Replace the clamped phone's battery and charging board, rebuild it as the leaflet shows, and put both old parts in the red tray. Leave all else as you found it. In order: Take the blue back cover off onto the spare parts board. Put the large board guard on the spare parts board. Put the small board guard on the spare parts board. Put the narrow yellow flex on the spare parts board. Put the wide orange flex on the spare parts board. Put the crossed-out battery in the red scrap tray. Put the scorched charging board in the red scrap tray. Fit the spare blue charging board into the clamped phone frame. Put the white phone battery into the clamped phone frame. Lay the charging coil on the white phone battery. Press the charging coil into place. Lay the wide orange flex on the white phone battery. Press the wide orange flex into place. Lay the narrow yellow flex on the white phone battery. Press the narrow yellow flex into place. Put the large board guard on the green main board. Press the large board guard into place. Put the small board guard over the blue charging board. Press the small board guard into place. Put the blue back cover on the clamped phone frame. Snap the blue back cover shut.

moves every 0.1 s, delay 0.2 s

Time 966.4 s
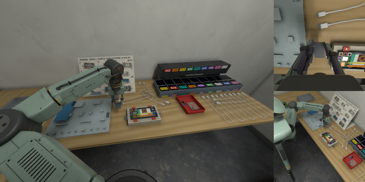C538 R471607360494599510599504515031e417558285

R541496482
R535499485
R525505489499501499500
R515511493
R507514497
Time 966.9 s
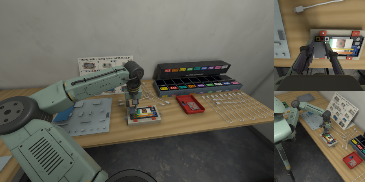C538 R494606350495599510599504514031e423553293

R502513499
R500507500
hold
hold
hold
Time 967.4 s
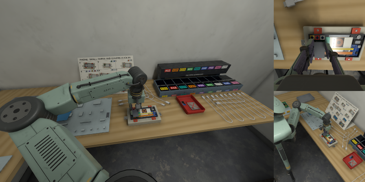C538 R496611349496599510599503513031e423556295

hold
R500504500
R499507500
R499506500
R500504500501500501500
hold
R500501501500500500500
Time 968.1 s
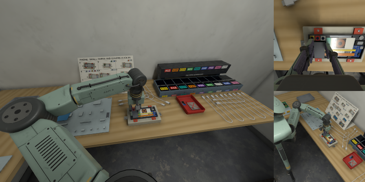C538 R496613349496599510599503513031e422557295

hold
hold
hold
R500501500500500500510
R500501500500500500504
hold
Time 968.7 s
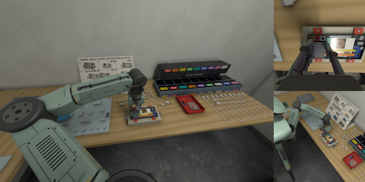C538 R496614350495599510599503513031e422557295

hold
R500499500
R500496500
R499495500e502494499
R497496498499500501500
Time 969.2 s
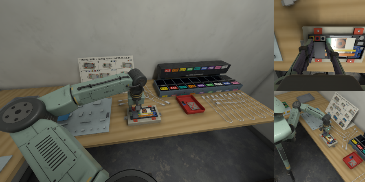C538 R496613349496599510599503513036e422557295

R494498496496499501500
R492498493494499501500
R491499493494500501500
R492499494495500501500
R494501496496500501500
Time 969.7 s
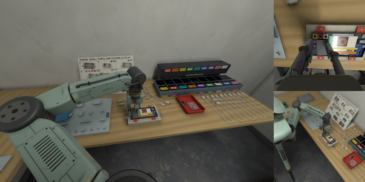C538 R494612348494600505599505514036e422555294

R497503497
R498505499
R499507499
R500508500
R500510500
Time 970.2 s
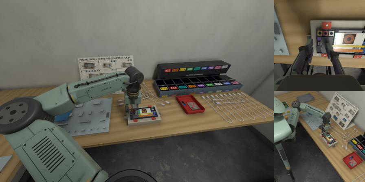C538 R491613346493600500599507513036e422556293

R500510499
R498509499499499501500
hold
hold
R498501499
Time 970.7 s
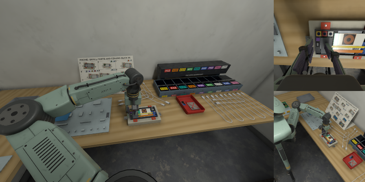C538 R491614346494600500599505514035e421557293

R497494500
R492489500e500490495
R486487501499500500494
R477492503
R468498505498500499500
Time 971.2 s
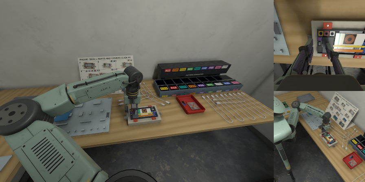C538 R489611346493600499599507514036e421555291

R460501506498500498500
R454500506498500497500e487509476
R452500506498500497500e488508476
R454501506498500498500e491507481
R459502506498500499500e493507486
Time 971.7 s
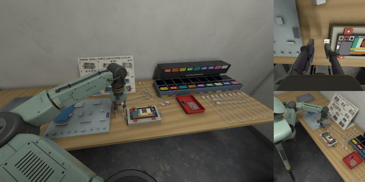C538 R469609348498600496599503514030e414560280

R468504505499500499500e495507490
R480510503e497506494
R490515501500500500500
R496515501
R499513500
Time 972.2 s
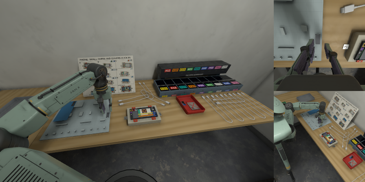C538 R452612351501600494599500514030e412563275

R501508500
hold
hold
hold
hold
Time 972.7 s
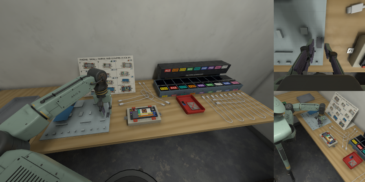C538 R451617351501600494599500514030e411566274

R500504500499501500494
R500508500499502500500
R500510500
R500508499
R500505499
R500503500
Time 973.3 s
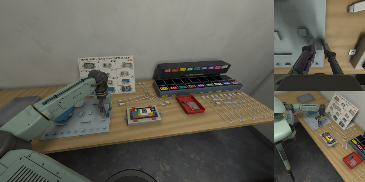C538 R451620351501600493599500512023e411568275

hold
hold
R500500500500500500489
hold
hold
hold
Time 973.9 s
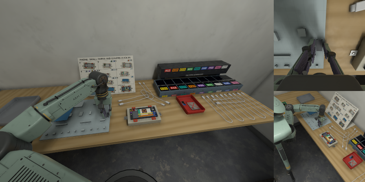C538 R451621351501600493599500512023e411568275

hold
hold
R500500500500500500495
hold
hold
hold
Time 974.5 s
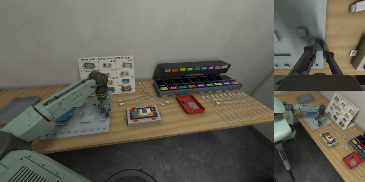C538 R451621351501600493599500512016e411568275

hold
R500492500
R500484500
R501475500e503485502
R505472500e505473500
R516478500e508468503
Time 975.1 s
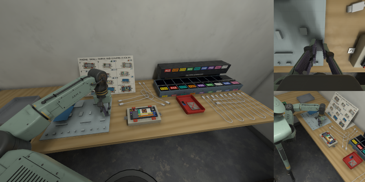C538 R452615351501600493599500512016e411565275

R528488499e508479509
R540494498e509488516
R546497498e510494521
R550497498e512494524
R550497498e515492526
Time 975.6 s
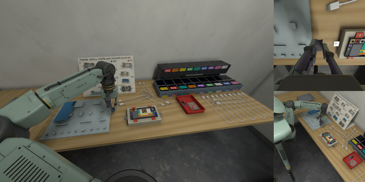C538 R468608350500600493599501512016e416555281

R551497498e516499530
R551498498500499499500
R550498498
R551497498
R550497498e527492530
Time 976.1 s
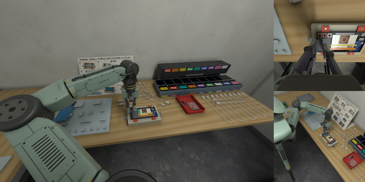C538 R493607349500600493599501513016e423553294

R550497498e530490529
R543498499e527492524
R537500499
R526506499500499500500
R515512499
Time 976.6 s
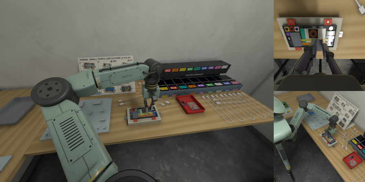C538 R518606348500600493599501513016e437549309

R507514500
R502512500
R500507500
hold
hold
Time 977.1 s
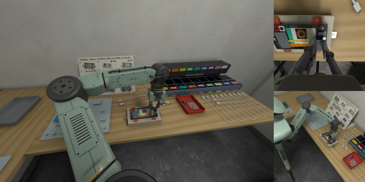C538 R524611348500600492599501514016e442551314

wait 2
R500503500
R500506500
R500506500
R500504500
R500503500
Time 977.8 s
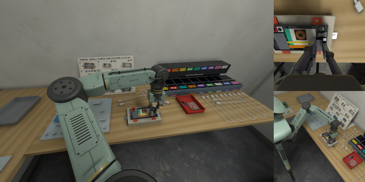C538 R524613348500600492599501514016e442552315

hold
hold
R500501500500500499510
R500501500500500499504
R500499500500500500500
R500496500
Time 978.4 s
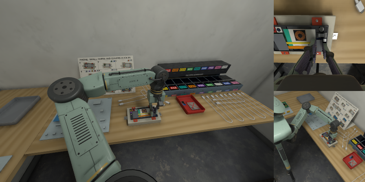C538 R524614348501600493599500514017e442552315

R499495500501500501500
R496496500502500503500
R493497499503500505500
R493498499503500505500
R494500500503500505500e500501501
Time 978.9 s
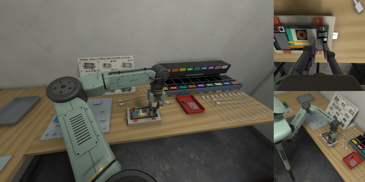C538 R523612348498600495599503514020e442550314

R496502500502500503500e500510504
R498505500501500502500e499509503
R499507499
R500508500
R500509500
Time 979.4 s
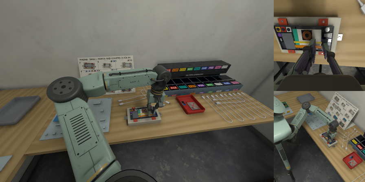C538 R521613348492600498599508514020e442552315

R500510500
hold
hold
hold
R498501499
